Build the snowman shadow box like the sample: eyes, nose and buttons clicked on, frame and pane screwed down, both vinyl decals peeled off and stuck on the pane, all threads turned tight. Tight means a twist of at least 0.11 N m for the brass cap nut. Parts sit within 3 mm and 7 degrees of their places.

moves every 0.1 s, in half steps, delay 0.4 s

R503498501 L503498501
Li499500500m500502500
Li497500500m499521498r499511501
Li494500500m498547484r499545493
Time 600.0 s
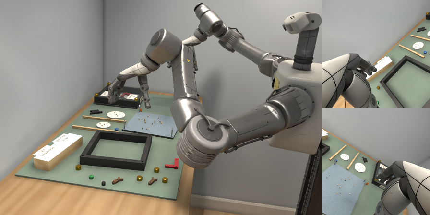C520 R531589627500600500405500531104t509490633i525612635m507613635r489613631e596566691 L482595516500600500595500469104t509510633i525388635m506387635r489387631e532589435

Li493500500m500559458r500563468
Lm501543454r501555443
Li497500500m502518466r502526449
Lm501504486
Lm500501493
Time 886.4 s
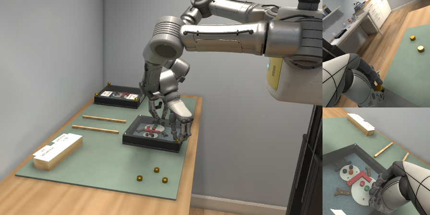C520 R509641600517597481402515490005t517540634i526561636m507562635r489544571e552521658 L526642548500600500429500570012t516464634i526433636m506439634r489455561e509540503

L501500497502444499500t500502500i500499499m501492500r500502507
Rm500514506 Lm501498501r500501506
L501500502t500501500r500500505
hold
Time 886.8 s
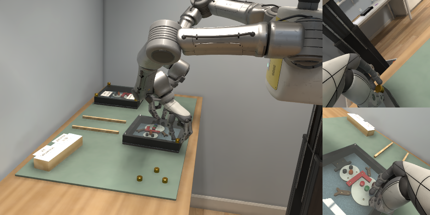C520 R509641600517597481402515490005t517540634i526561636m507561635r489544571e552521658 L525642548499600500402499520019t516467634i526430636m506433634r489456562e505542487

Lt500499500i500501500
Lt500497501i500504500m500504500r500500501
Lm499505500
Rm501514505 Lt501496500i500505500m499506500
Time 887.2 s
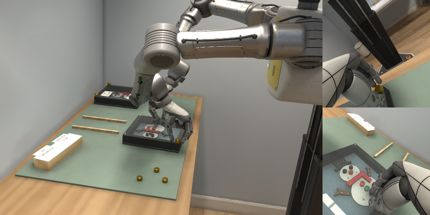C520 R509641600517597481402515490005t517540634i526561636m507561635r489544571e552521658 L526642548499600500400499504023t515469634i526429635m507429635r489457570e505542485

Lt501494500i500505500m500506500
Lt501493500i499500500m500505500
Li500499500m500501500
Rm501513506 Lt501495498i499504499m500503498
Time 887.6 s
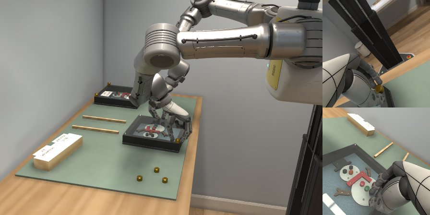C520 R509641599517597481402515490005t517540634i526561636m506561635r489544571e552521658 L525642548499600500400499504017t516467635i526433635m507434636r489457571e505542484

Lt501488496i499509498m500506497r500500498
Lt502482493i498512496m499510495r500500497
L501502497500502500500t502480492i498512496m499511495r500500497
L501502497500520500500t502480493r500500497
Rm501513506 L502502499500544500500t502480493m500509496r500500497
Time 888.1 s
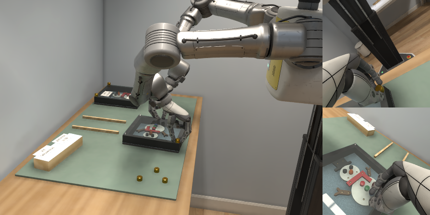C520 R509641600517597481402515490005t517540634i526561636m507562635r489544571e552521658 L525642548499600500400499504012t516463635i526434636m507436636r489457571e505542484

L502500499500564500500t501480493r500500497
L502500499498576501500t501480493i498512496m500508497r500500497
L502500499498576501500t501484495i498511497m500506498r500499497
L501500497498570501500t501482494i498512496m500506497r500499497
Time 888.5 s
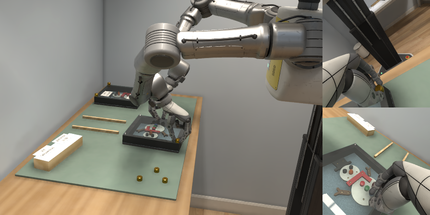C520 R509641600517597481402515490005t517540634i526561636m507562635r489544571e552521658 L526642548500600501401499515009t516462634i526435635m506438635r489456567e506542489

L501500497498542501500t501481493i498514495r500499497
L500500496498514501500t501481493m500504498
Lt500482494m500503499r500499498
Rm500512506 Lt500482494
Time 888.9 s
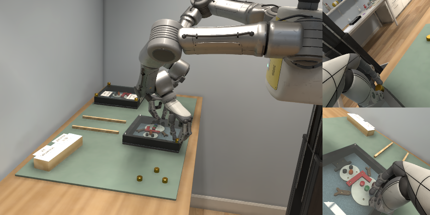C520 R509641600517597481402515490005t517540634i526561636m507562635r489544571e552521658 L526642548500600501423499564008t517461634i526434636m506441634r489456564e509540503

Lt500486495i497511496m500502499
Lt500495499i499504499m500501500r500500501
L497498495t500501500i500499500m500499500r500501501
L497498495500490500500
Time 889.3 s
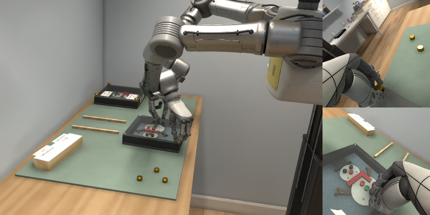C520 R509641600517597481402515490005t517540634i526561636m507561636r489544571e552521658 L526642548499600501432499573007t517461634i526434636m506442634r489454560e509540504

L498498497500476500500t500501500i500499500
L498498497500448500500m500498500e488510460
L497498495500422500500t500502500i500497500m500496500
Rm501513505 L497500495502408499500t499506499i500495499m500491499r500501503
L500502496502412499500t499507499i499497499m501490500r500501506
L501500497501444497500t499505500i499499500m501490501r500501506
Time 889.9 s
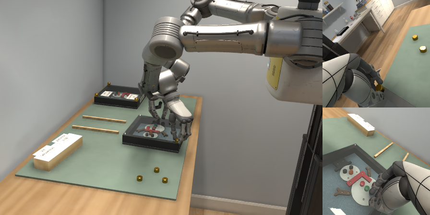C520 R509641600517597481402515490005t517540634i526561636m507561636r489544571e552521658 L526642548499600500423499564011t516464634i527432636m506441634r489455561e508540500

L500500500501478497500t499504501i499501500m501496501r500500506
L500500500m500500501r500500504
Lr500500503
Lt500499500i500503499r500500502
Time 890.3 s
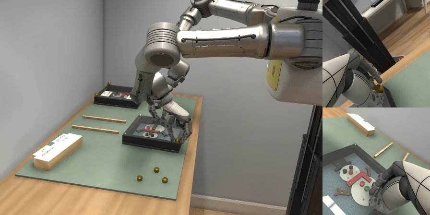C520 R509641599517597481402515490005t517540634i526561636m507561635r489544571e552521658 L525642547499600500400499508023t515469633i526428635m506431634r489456566e505543485

Lt501496500i500506500m500503500
Li500505500m500505500
Lt501496500i500504500m500505500
Lt501495500i500500499m500505500
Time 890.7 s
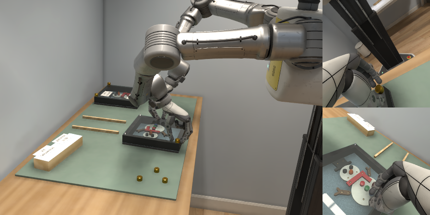C520 R509641600517597481402515490005t517540634i526561636m507562635r489544571e552521658 L525642548500600500400500504024t515470634i526429636m507429635r489457571e505543484

Li500499500m500505500
Lt501495500m500505500
Lt501495500m500500499
Lt500499500i500501500m500501500
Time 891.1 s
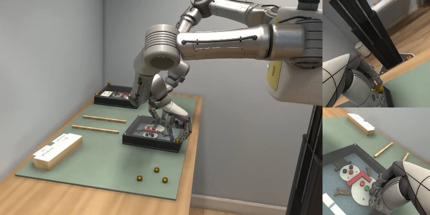C520 R509641600517597481402515490005t517540634i526561636m507561635r489544571e552521658 L525642548500600500400500504017t516467634i526434636m506434635r489457571e505543484

Rm500512505 Lt501492498i499505499m500505498r500500499
Lt501486495i499508497m500510496r500500497
Lt502480493i498510497m499511495
L502502499500502500500t502481493r500500497
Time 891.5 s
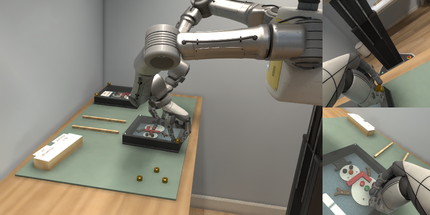C520 R509641600517597481402515490005t517540634i526561636m507561635r489544571e552521658 L525642548500600500400500504013t516463635i526433636m507436636r489457571e505543484

L502500499500522500500t502481493i498509497m499511495r500500497
L502500499500544500500t501481493i498510496m500508496r500500497e507494544
L503500498500562500500t501482494m501508497r500500497
Rm501512506 L503500498498574501500t501482493m501507497r500500497
L502500496498578501500t501482494i499512497m500505498r500499497
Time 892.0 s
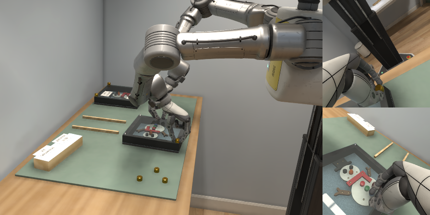C520 R509641599517597481402515490005t517540634i526561636m507561635r489544571e552521658 L525642548500600500401500511009t517461634i525434635m506439635r489456567e505543486

L500500496498570501500t501481493m500504498r500499497
L500500496498542501500t501482493i498512496
Lt501482494i497513496m500502499r500499498
Lt500483494i497514495
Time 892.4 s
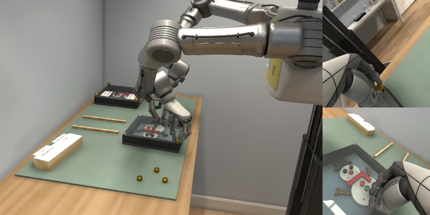C520 R509641600517597480402515490005t517540634i526561636m507562635r489544571e552521658 L526642548500600501419499559007t517461634i526433635m506442634r489456564e508541500

Lt500483493r500499499
L501500497500500500500t500483493m500501499r499498499
Lt500483493
Lt500483494
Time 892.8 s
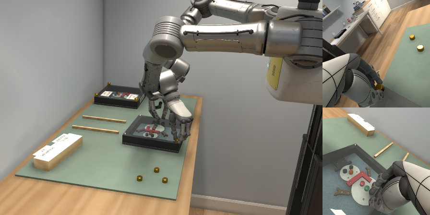C520 R509641600517597481402515490005t517540634i526561636m507561635r489544571e552521658 L526642548500600500432500573006t517460634i526433636m506443634r489455561e510540505

L501498497t500483494m501501500
Rm500512505 Lt500483494
Lt499483494
L501500497t499483494
Lt499483494
Lt499484494
L498498497t499492498i499507498m499500500
L497498495t500501500i500499500m500499500
L498498492
Li500499500
Lt500500499i500499500m500498500
Lt500501500i500498500m500497500
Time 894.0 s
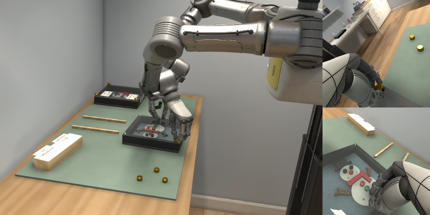C520 R509641599517597481402515490005t517540634i526561636m507561635r489544571e552521658 L526642548500600501432500573007t517461634i526432636m506443634r488453560e510540505

Lt499505500i500495500m501491501r500501501
Lt499506500i500497499m501485501r500502505
Rm501512505 Lt499507501i500500499m501484502
Lt500503501i500502500r501501506
L500498500500494500500m500499500r501501506
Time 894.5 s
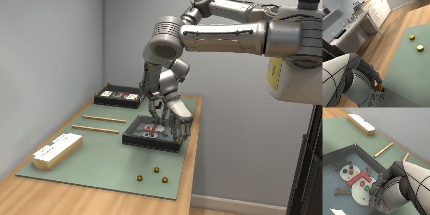C520 R509641599517597480402515490005t517540634i526561636m507562635r489544571e552521658 L526642548500600501432500573013t516464634i526429636m506441633r488453560e509540504

L500498500500486500500t500499500i500501500m500503500
L502498499500462500500m500504500r500501504
L501498497500430500500
L498500497502414499500
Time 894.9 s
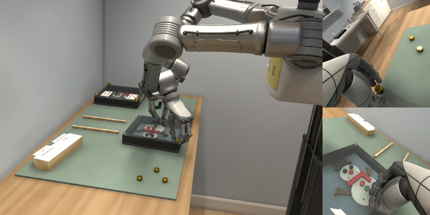C520 R509641599517597481402515490005t517540634i526561636m507561635r489544571e552521658 L525642548500600500430500572026t515470634i526429636m507426635r489455567e509539504

L500502496502408499500
L501502497502432499500
Rm500512506 L501502497502468499500
hold
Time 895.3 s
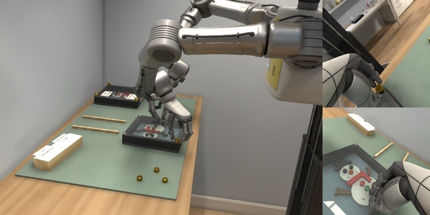C520 R509641599517597481402515490005t517540634i526561636m507561635r489544571e552521658 L525642548500600500406500534023t515469634i526430635m507430635r489456571e506542493

hold
Lt500499500i500502500m500502500
Lt501496500i500505500m500505500
hold
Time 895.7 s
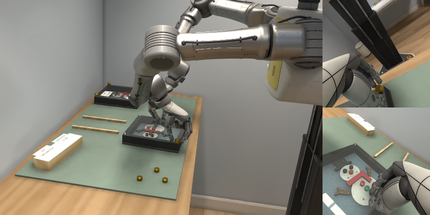C520 R509641599517597481402515490005t517540634i526561636m507562635r489544571e552521658 L525642548500600500400500503023t515469634i526430635m507430635r489456571e505543484

Lt501495500i500505500m500505500
L502502499t501495500i500501500m500505500
Lt501495500m500505500
Rm501512505 Lt501494500i500499500m499500500
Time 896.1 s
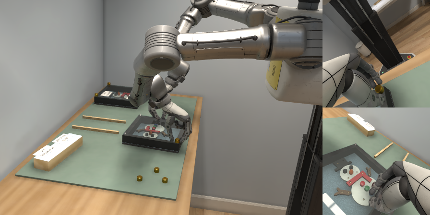C520 R509641599517597481402515490005t517540634i526561636m507561635r489544571e552521658 L525642548500600500400500503018t516468634i526433635m507434635r489456571e505543483

Lt500498500i500501500m499502500
Lt501491497i499505499m499505498r500500499
Lt501484494i498509497m500510496r500500497
L502502499500506500500t502479492i498511496m500511494
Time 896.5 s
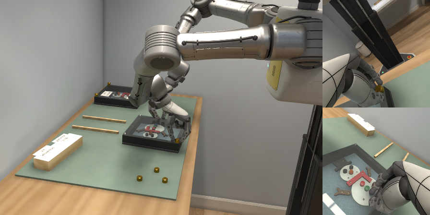C520 R509641599517597481402515490005t517540634i526561636m507561635r489544571e552521658 L525642548500600500400500503013t516464635i526433636m507436636r489456571e505543483

L502502499500524500500t502480493m500510495r500500497
L502502499500546500500t501480493r500500497
L502500499498566501500t501481493r500500497
L502500499498578501500t501481493i498511496m499509496r500500497e516488579
L501500497498578501500t501481493r500499497
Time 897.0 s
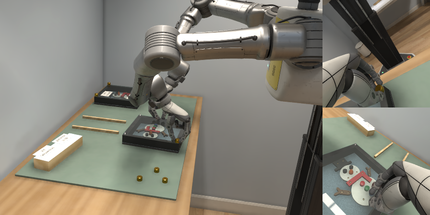C520 R509641599517597481402515490005t517540634i526561636m507561635r489544571e552521658 L525642548500600501400500507009t516462634i526435635m507438635r489456568e505543486

L501500497498568501500t501481493i498512496m500507497r500499497
L500500496498538501500t501482494m500505498r500499497
L500500496500512500500t501482494i497514496
Rm500511505 Lt500482494m500502499r500499498
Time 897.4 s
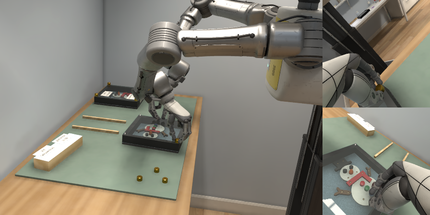C520 R509641600517597481402515490005t517540634i526561636m507561635r489544571e552521658 L525642548500600501416500554008t517462634i526434635m506440634r489456565e508541500

Lt500482494i497514495
Lt500487496i499510497m500501499
Rm500511505 L497500495t500496499i500503499m500501500r500500501
L497498495t500501500i501500500m500499500r500501501
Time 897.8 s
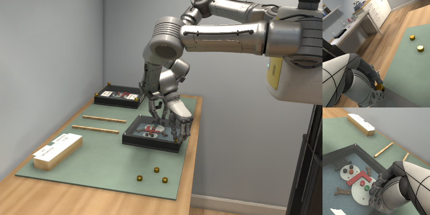C520 R509641600517597481402515490005t517540634i526561636m507562635r489544571e552521658 L526642548500600501432499573006t517461634i526433636m506443634r489455561e509540504

L497498495500492500500i500499500
L497498495500478500500i500499500
L497500495500446500500t500500499i499499500m500498500
L497500495500428500500t500503500i500497500m500496500
Rm500510505 L497500495500450500500t499506500i500496500m500490500r500501503
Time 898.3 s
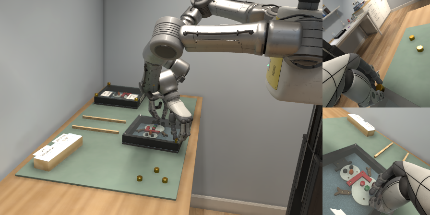C520 R509641599517597480402515490005t517540634i526561636m507562635r489544571e552521658 L526642548500600501431500573009t516463634i526432636m506442634r489455561e509540503

Lt499507500i500498499m501488500r500501506
Lt499507500i500500499m501489500r500501506
Rm501511505 Lt499505500m501495501r500500506
Lm500501501r500500504
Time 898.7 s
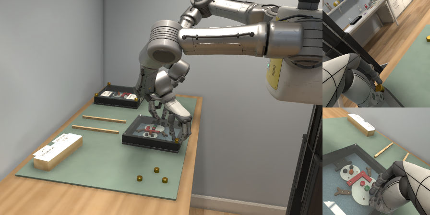C520 R509641599517597481402515490005t517540634i526561636m507561635r489544571e552521658 L525642548500600500409500542014t516465634i526430636m506438634r489455562e507542494

Lt499503501m500500501r500500503
Lt500497501i500504500m500502500
Lt501496500i500505500m500504500
Lt501495500i500505500m500505500
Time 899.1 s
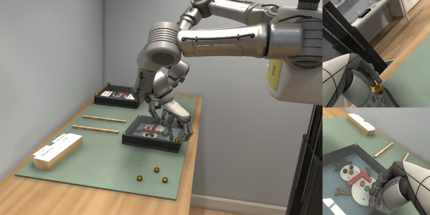C520 R509641599517597481402515490005t517540634i526561636m507561635r489544571e552521658 L525642548500600500408500539027t515471634i526429635m507427635r489456569e507542494

Lt501494500i500505500m500505500
Li499500500m500505500
Lt501495500m500505500
Lt501494500m500505500
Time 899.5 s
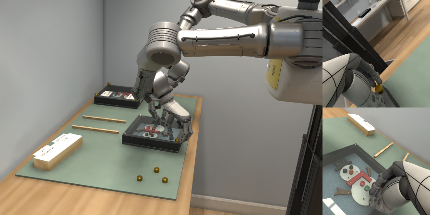C520 R509641599517597481402515490005t517540634i526561636m507561635r489544571e552521658 L525642548500600500408500539022t515470634i526433636m507430635r489456571e507542494

Lt501494500m500500499
Lt501494500i500501500
Lt501493498i500504499m499505498
Lt502482493i499510497m499512496r500500498
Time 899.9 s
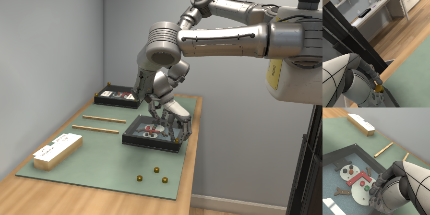C520 R509641599517597481402515490005t517540634i526561636m507561635r489544571e552521658 L525642548500600500408499539015t516465635i525433636m507435636r489456571e507542494

Lt503472487i498516494m499517493r500500497
Lt503470486i497516494r500500497
Lt503470486i497516494r500500497
Lt503470487r500500497
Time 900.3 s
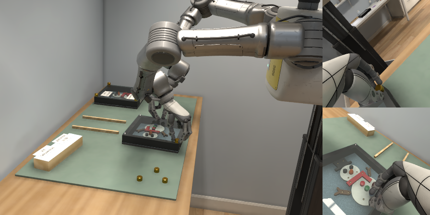C520 R509641599517597481402515490005t517540634i526561636m507561635r489544571e552521658 L525642548499600500408499539012t516462635i526433636m507436635r489456571e507542494

Lt503470487r500500497
Lt503470487r500499497
Lt503470487r500499497
L501500497500506500500t503470487r500499497
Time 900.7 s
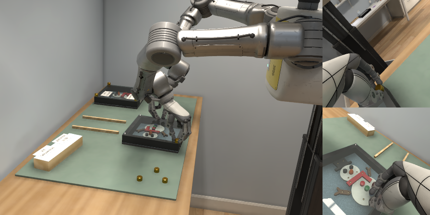C520 R509641599517597481402515490005t517540634i526561636m507561635r489544571e552521658 L525642548500600500408500539008t517461634i526434635m507438635r489456567e507542494

L501500497500518500500t503470487r500499497
L501500497500526500500t503470487
Rm500511505 L501500497500528500500t503470487r500499498
L501500497498528501500t503470487m499513494r500499499
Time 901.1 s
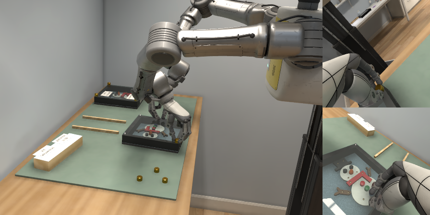C520 R509641599517597481402515490005t517540634i526561636m507561635r489544571e552521658 L525642548500600500409500541008t517461634i526434635m507438635r489455563e507542494

L501500497499528503500t503470487
L501500497501528502500t503470487
L501500497500528500500t502470487
L501500497500522500500t502470487
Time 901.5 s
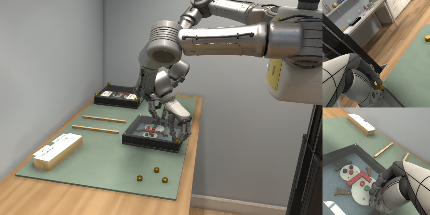C520 R509641599517597480402515490005t517540634i526561636m507561635r489544571e552521658 L525642548500600500419500558008t517461634i525434635m506439635r489454560e508542499

Lt502470487
Lt502470487
Lt502470487
L501500497500500500500t502470487i498517494
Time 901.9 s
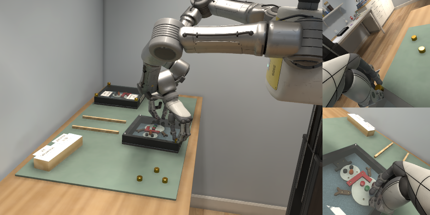C520 R509641599517597480402515490005t517540634i526561636m507561635r489544571e552521658 L525642548500600501431499572008t517461634i525434635m505439635r489454560e509540503

Lt502470487
Lt502470487
Lt501470487
Lt501470487
Lt500483494i497509497m500507497
Lt500498500i500501500m500501500
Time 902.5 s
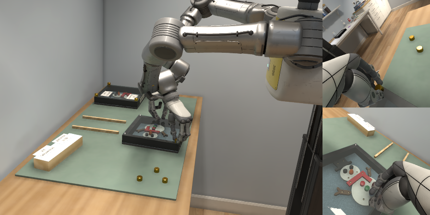C520 R509641599517597480402515490005t517540634i526561636m507561635r489544571e552521658 L525642548500600501431499572007t517461634i527435635m505439635r489454560e509540503

L502500499498502501500t500501500i500499500m500499500
L502500499
Lt500500499i500499500m500499500
Lt500500499i500499500m500498500
Lt499504500i500496500m500495500
Lt499507500i499494500m501491500r500502505
Lt499507500i499496500m501491500r500503507
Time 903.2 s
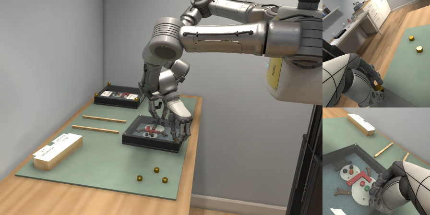C520 R509641599517597481402515490005t517540634i526561636m507561635r489544571e552521658 L525642548500600500432500573012t516463634i527433636m505438635r489454560e509540504

Rm501511505 Lt499507500i499500499m501496500r500502508
L502498499500496500500r500501506
L502498499500490500500i499501500r500500504
L499498498502470499500t500499500
L499500498502438499500t500497500
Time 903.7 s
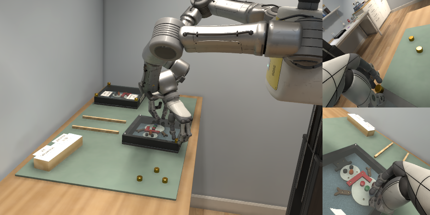C520 R509641599517597481402515490005t517540634i526561636m507561635r489544571e552521658 L525642548500600500432500573025t515469634i526428636m506429635r489456565e509540504

L501502497500434500500r500500501
L501502497500464500500
hold
L502500499
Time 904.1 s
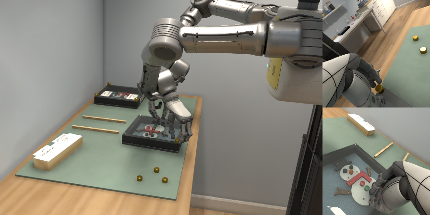C520 R509641599517597480402515490005t517540634i526561636m507561635r489544571e552521658 L525642548500600500420500560026t515472634i525429635m506429635r489457570e508542497

Lt500499501
Lt500498501i500503500m501502501
Lt501496500i500505500m501504500
Lt501494500i500505500m500504500
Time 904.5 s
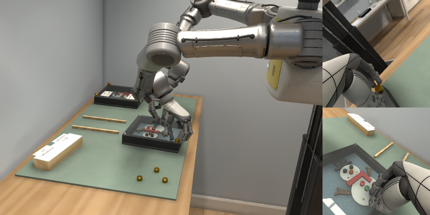C520 R509641599517597481402515490005t517540634i526561636m507561635r489544571e552521658 L525642548499600500408499539024t515470634i525429635m506429635r489457571e507543494

Rm500511506 Lt501493500i500505500m500505500
Li500500499m500505500
Lt501494499i500500499m500505500
Rm500511505 Lt501493499m500503500
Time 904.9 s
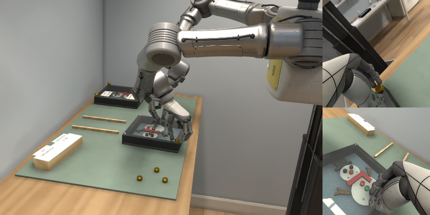C520 R509641599517597481402515490005t517540634i526561636m507561635r489544571e552521658 L525642548499600500408499539019t515468635i525432636m507432635r489457571e507543493

Lt501493498i500504500m500502499
Lt502482494i499510498m499508496r500500498
Lt503472488i498515495m499513493r500500497
Lt503469486i497516494m499515492r500500497
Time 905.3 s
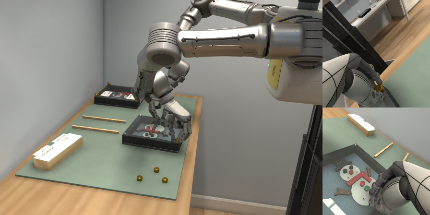C520 R509641599516597481402515490005t517540634i526561636m507561636r489544571e552521658 L525642548499600500408499539013t516464635i526432635m507436636r489457571e507543493

Lt503469486i497517494m499514493r500500497
Lt503470487r500500497
Lt503470487r500500497
Lt503470486i495517493m500508496r500500497
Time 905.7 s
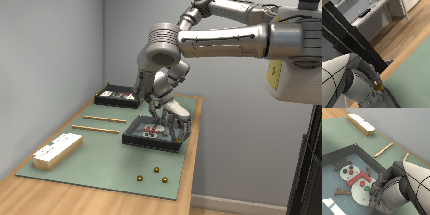C520 R509641599517597481402515490005t517540634i526561636m507561636r489544571e552521658 L525642548499600500408499539009t517461634i527434635m507438635r489457569e507543494

Rm501511504 Lt503470487r500499497
L501500495500504500500t503470487i496518493r500499497
L502500496500516500500t503470487m500507497r500499497
L502500496500524500500t503470486m500506497r500499498
